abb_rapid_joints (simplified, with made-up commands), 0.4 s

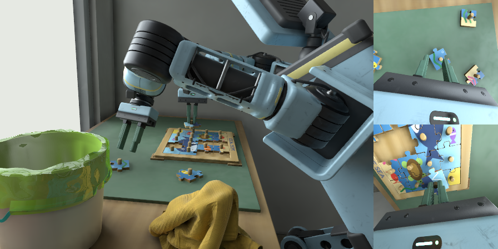R joints 139 14 -97 79 101 -89 122, 583 -46 77, 1 -1 -100, 85 53 0, 11. L joints 153 35 -123 95 95 -98 -30, 556 318 71, -7 50 -86, 99 15 0, 33. Torso joints 231. Base. Camera -9 836 348, 55 -79 -26, -81 -58 4
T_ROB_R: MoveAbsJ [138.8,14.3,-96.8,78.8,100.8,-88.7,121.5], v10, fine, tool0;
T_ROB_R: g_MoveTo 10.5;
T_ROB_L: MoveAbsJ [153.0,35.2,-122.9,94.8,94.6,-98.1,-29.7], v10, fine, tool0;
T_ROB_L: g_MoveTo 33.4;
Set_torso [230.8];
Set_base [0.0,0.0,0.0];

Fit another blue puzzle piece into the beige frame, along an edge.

T_ROB_R: MoveAbsJ [138.0,-1.4,-95.4,68.8,101.4,-89.0,135.7], v300, fine, tool0;
T_ROB_R: g_MoveTo 0.3;
T_ROB_L: MoveAbsJ [147.1,32.3,-126.6,66.8,93.4,-102.5,-38.4], v300, fine, tool0;
